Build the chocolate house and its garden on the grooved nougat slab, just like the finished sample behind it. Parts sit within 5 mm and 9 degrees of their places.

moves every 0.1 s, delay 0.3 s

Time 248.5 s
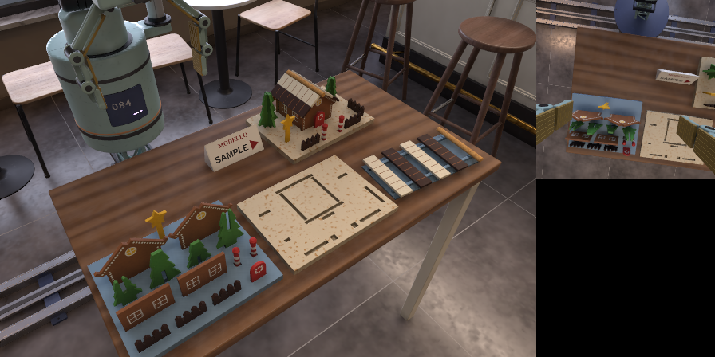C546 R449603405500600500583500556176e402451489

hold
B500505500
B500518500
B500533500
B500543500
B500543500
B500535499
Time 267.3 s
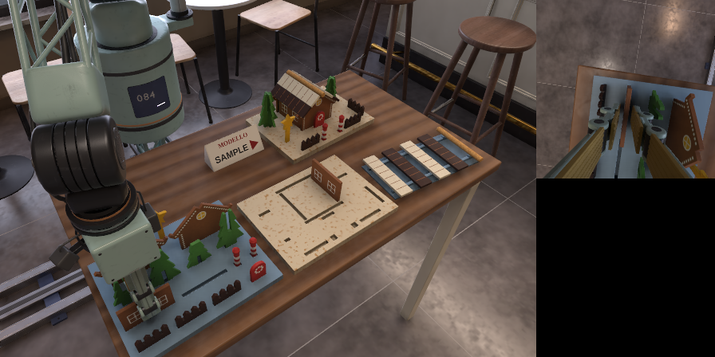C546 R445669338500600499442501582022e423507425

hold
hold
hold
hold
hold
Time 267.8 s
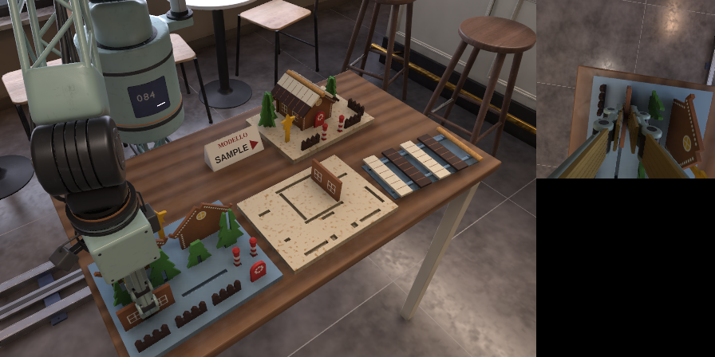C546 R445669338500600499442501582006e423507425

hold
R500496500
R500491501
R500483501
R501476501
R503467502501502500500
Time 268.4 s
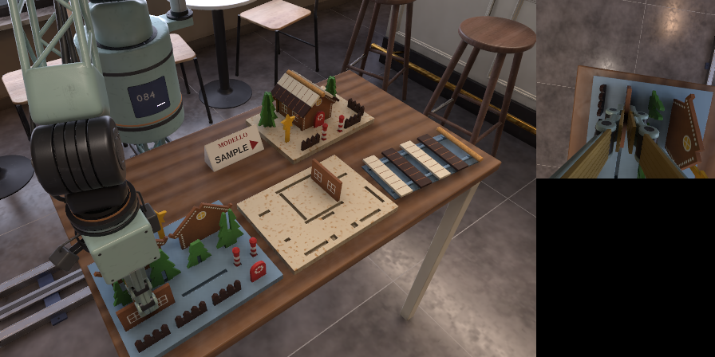C546 R445668338500600499442501582005e422506425

R505459505501505500500
R511456511502510500500
R518456518502514501500
R523464522503517501500
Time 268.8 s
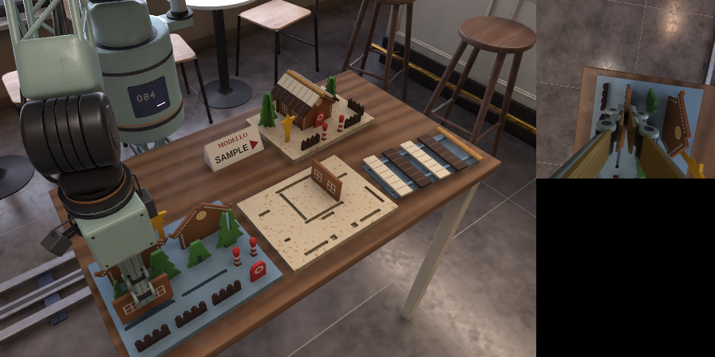C546 R445657338500600499444501583005e422499431

R525473525503519500500
R526482526503519499500
R527485528503519499500
R529489528503519499500
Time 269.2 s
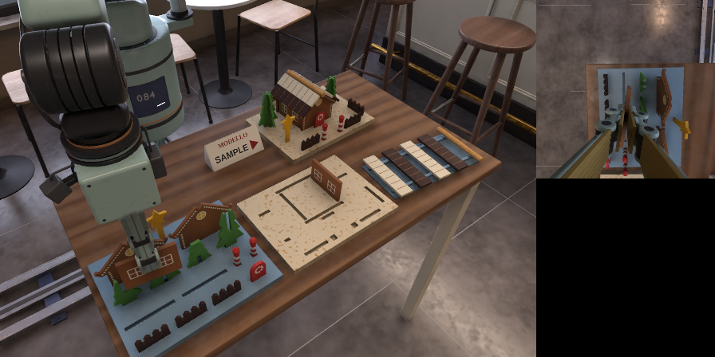C546 R453641346500600500462500593005e425490441

R529493529504519499500
R529496529503519499500
R529496529503519498500
R530499530503519498500
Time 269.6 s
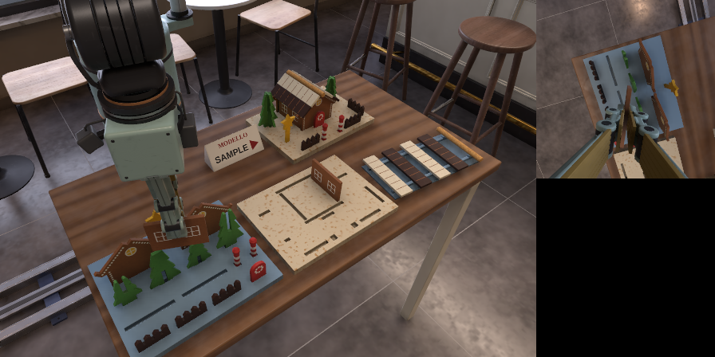C546 R464635357501600502489498599005e430485448

R529501529503519498500
R530502529502519498500
R529502529502519498500
R529504529502519498500
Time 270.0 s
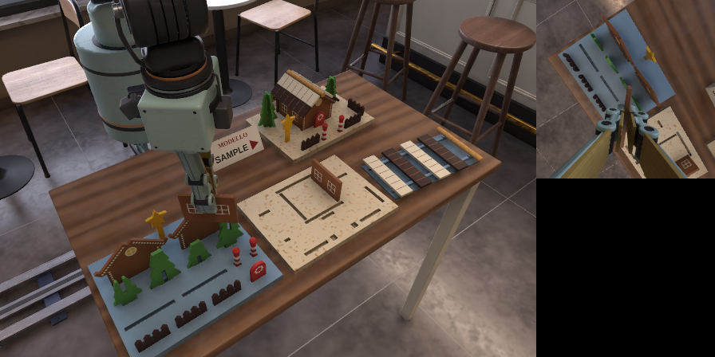C546 R476635369503600505516495599005e435481454

R529506529502519497500
R529508529502518497500
R528509529501518497500
R528512527501519497500
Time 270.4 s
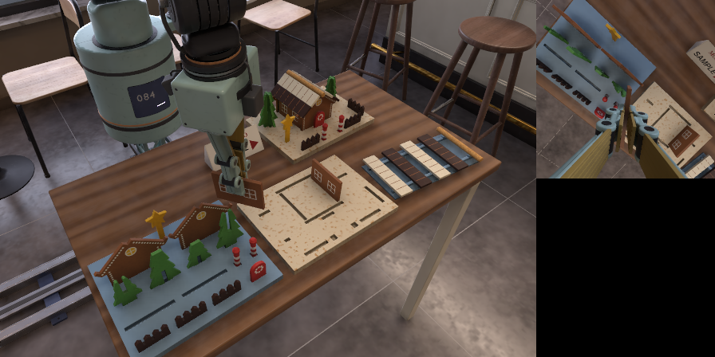C546 R489636381506600505543493590005e440479460

R527515527501519497500
R527523527501518497500
R527530526501517498500
R521535521501514498500
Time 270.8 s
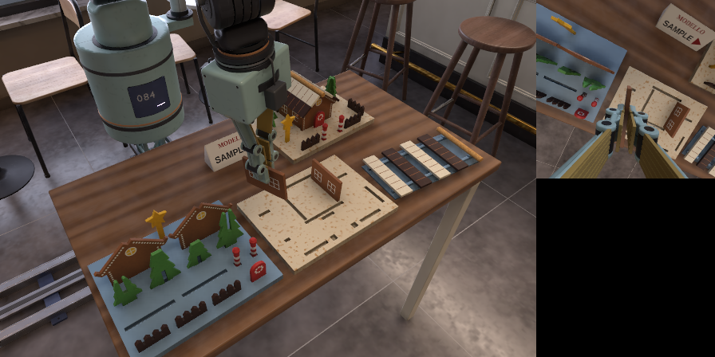C546 R500640392511599503565491575005e446478465

R515536515501509498500
R508532508500505498500
R504526504
R500518501
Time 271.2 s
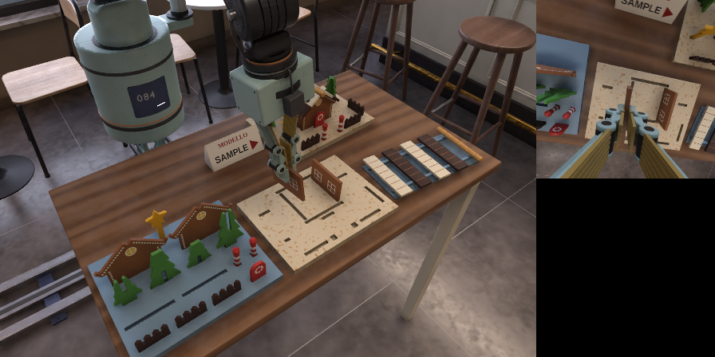C546 R510653402513599501580489559005e454482464

R500513500
R500507500
R500504500
hold
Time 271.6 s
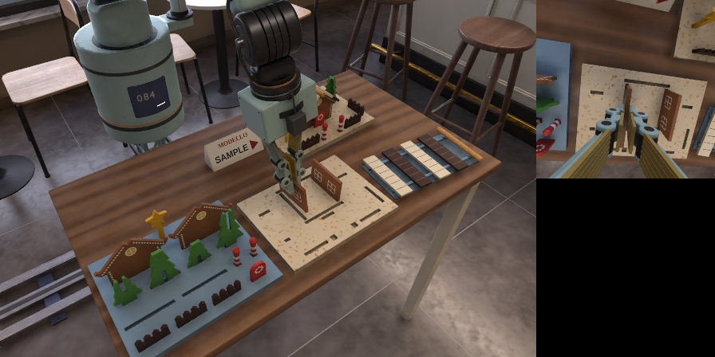C546 R512663403514599501582488557005e457486461

hold
hold
R500501500
R500504500
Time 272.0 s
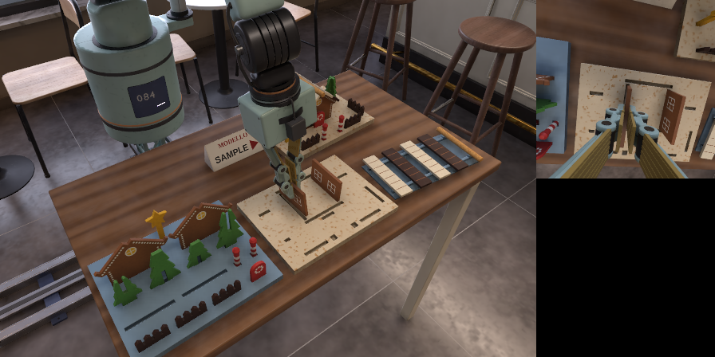C546 R512664403514599501581488557005e457487460

R500506500501501500500
R499504499
R498502499
R498502500
R499501502
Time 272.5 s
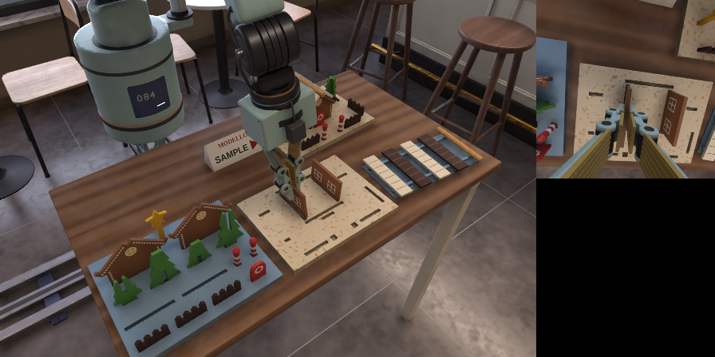C546 R512666403514599502582488556005e458488459

R501501503499500503500
R503502502500500507500
R504504502500500509500
R504505501500500509500
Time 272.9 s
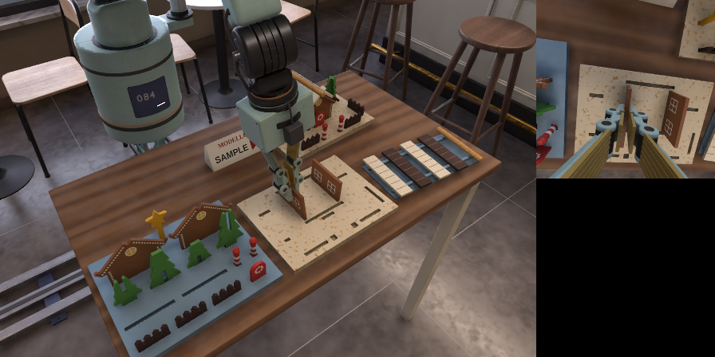C546 R511667403514599501582488556005e458488459

R504505500499500507500
R502504500499500505500
R501504499
R501501500
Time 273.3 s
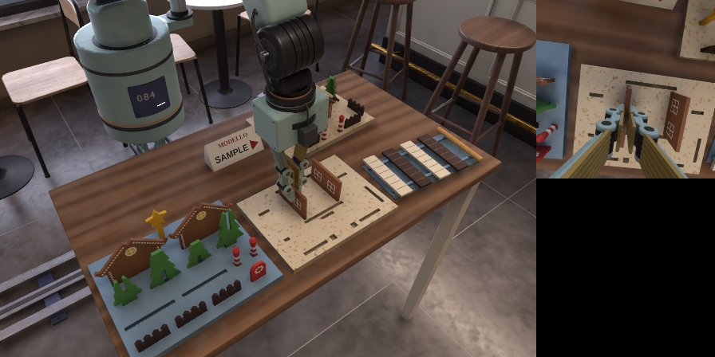C546 R513668404502600501583498556005e465492460

hold
hold
R500500499500500500516
hold
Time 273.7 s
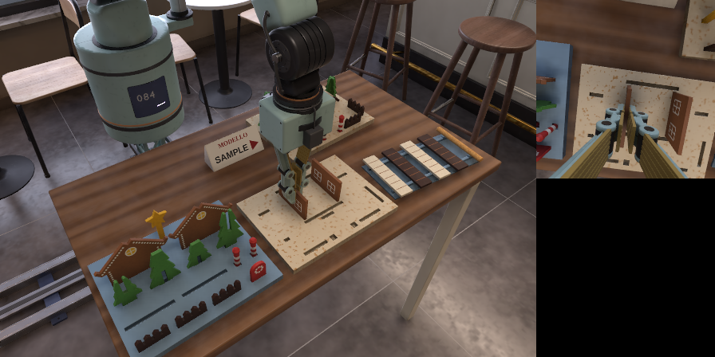C546 R513669403500600500583500556005e466492460

hold
hold
hold
hold
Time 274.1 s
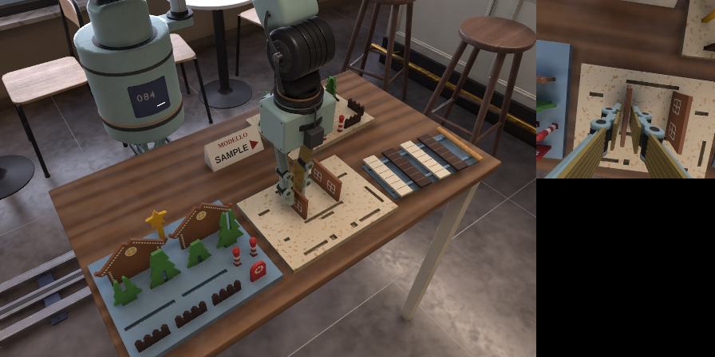C546 R513669403500600500583500556022e466493460

R500497500
R500492500
R500484500
R500477500500498500500
R499471498500493500500
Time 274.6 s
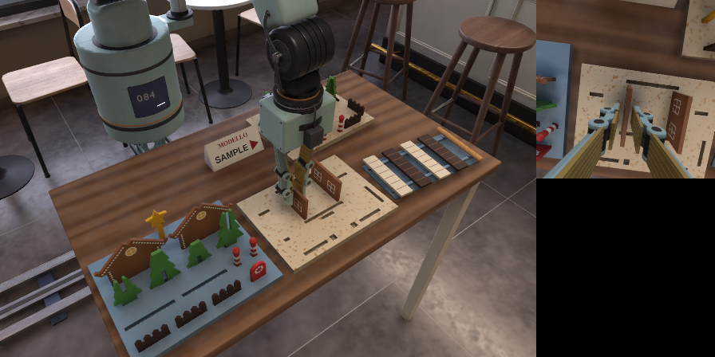C546 R513668403500600500583500556022e466492461

R498469495501489500500
R497473492501485501500
R496479490501482501500
R496484487500481500500
